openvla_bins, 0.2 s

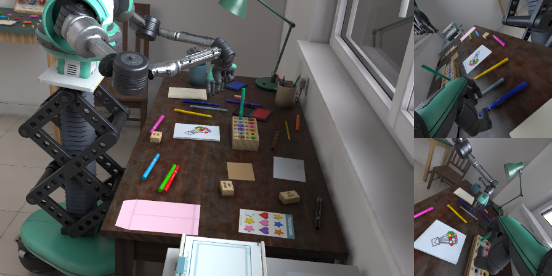R 39 -173 1653, -4 81 58, 11 -58 81, 14, tips 18 26 106, 17 67 108, 6 44 74, -10 40 66, -21 39 60. L 12 -178 2020, -9 89 45, 10 -45 89, 14, tips 17 -26 106, 17 -68 108, 6 -43 74, -10 -40 66, -22 -39 60. Base. Camera 780, 8 -89 -44

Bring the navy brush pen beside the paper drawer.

101 139 105 125 119 125 38 128 128 128 128 128 128 128 128 128 128 128 128 128 128 128 128 132 130 128 128 128 39 128 128 128 128 128 128 128 128 128 128 128 128 128 128 128 128 128 128
